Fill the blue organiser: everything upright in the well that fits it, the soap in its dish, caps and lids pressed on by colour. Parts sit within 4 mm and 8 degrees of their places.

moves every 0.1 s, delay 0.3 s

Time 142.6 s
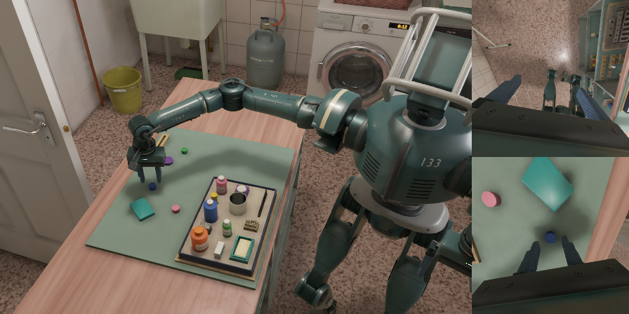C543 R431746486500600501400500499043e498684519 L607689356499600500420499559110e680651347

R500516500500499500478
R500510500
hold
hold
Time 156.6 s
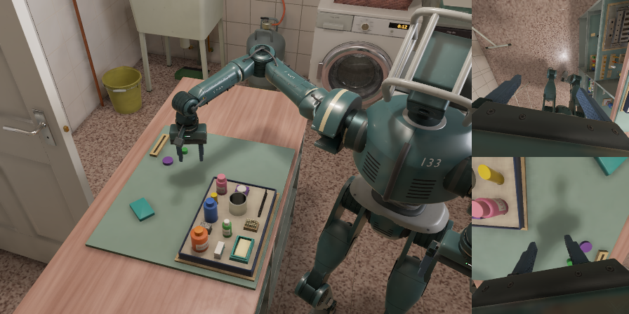C543 R459734500501600500400501498055e518670544 L607689356499600500420499559110e680651347

R470516525
R479516516
R489515508
R496509502
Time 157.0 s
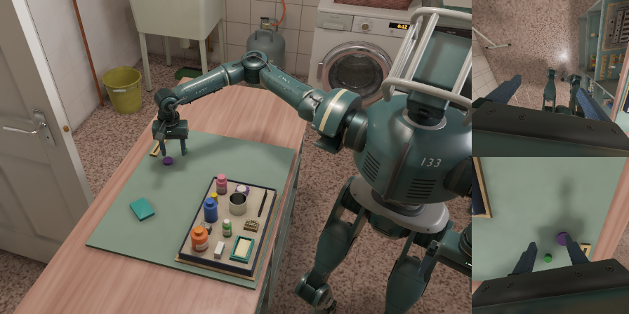C543 R444741514501600500400501498055e512675539 L607689356499600500420499559110e680651347

hold
hold
R500500500
R500501500
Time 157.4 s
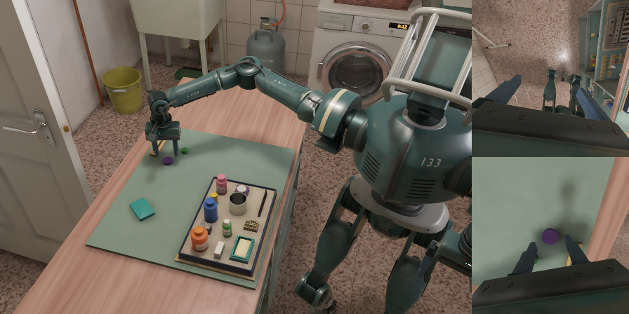C543 R440746517501600500400501498055e510676537 L607689356499600500420499559110e680651347

R500508500500501500500
R500516500
R500518500
R500515500500500500477
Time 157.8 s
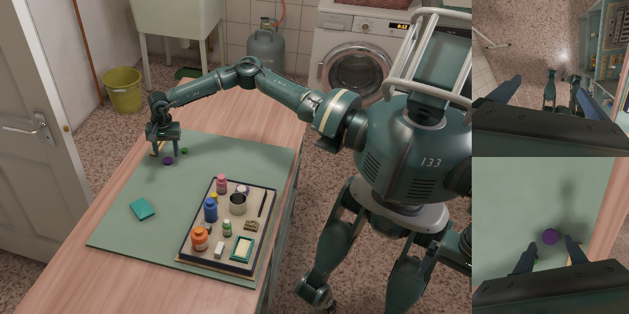C543 R440748517501600500400501499055e510676537 L607689356499600500420499559110e680651347

R500509500
R500504500
hold
hold
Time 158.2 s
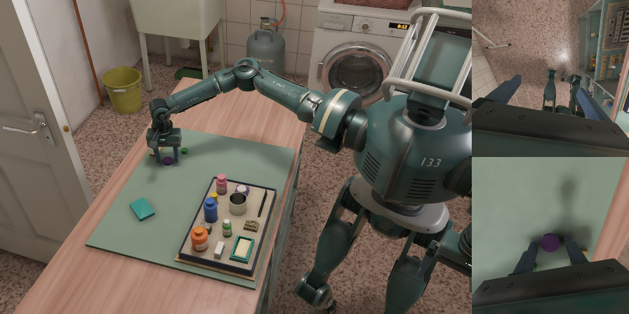C543 R440753517501600500400501499044e509677536 L607689356499600500420499559110e680651347

hold
R500500500500500500494
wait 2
R501489499
R505478496
R516471490
R527470483500501500500
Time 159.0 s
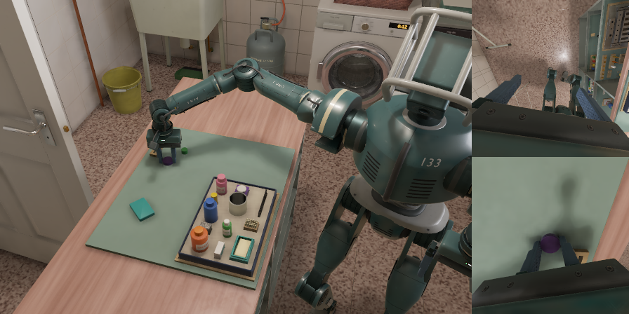C543 R440753517501600501400501499036e509676536 L607689356499600500420499559110e680651347

R535475477e520490517
R541481473500502500500e519492515
R542485471e517492512
R543485471500502499500e516491510
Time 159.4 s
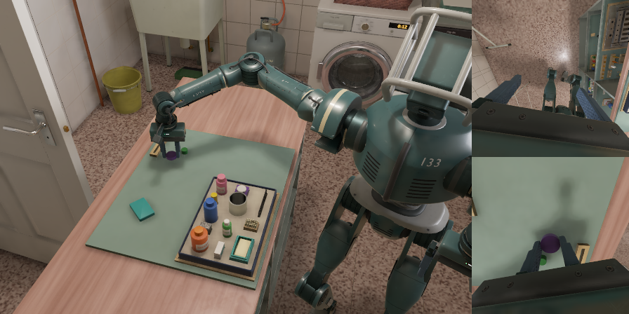C543 R448741511500600501400500500036e516672542 L607689356499600500420499559110e680651347

R543485471e513494508
R543486471499502499500e512495507
R543486470e509496505
R543486471500502499500e505498503
